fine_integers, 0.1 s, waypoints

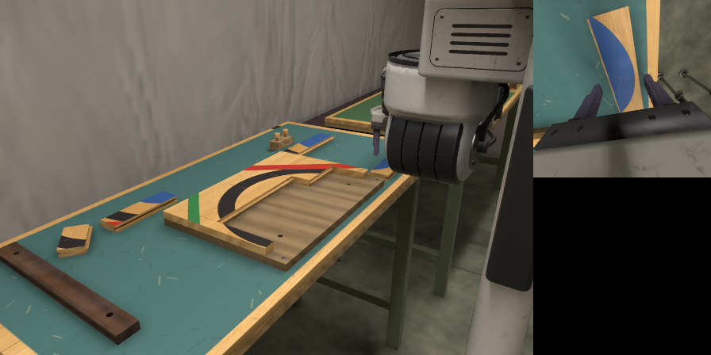R 518 -614 47, 0 0 -100, -100 -6 0, 72. Base. Camera 92 566 488, 55 -74 -39, -81 -59 -3
51843,-61414,4716,-22829,21566,-42,7236,0,0,0

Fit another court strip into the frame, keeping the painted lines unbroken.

51725,-61252,1516,-22821,21581,-46,7236,-7,45,0
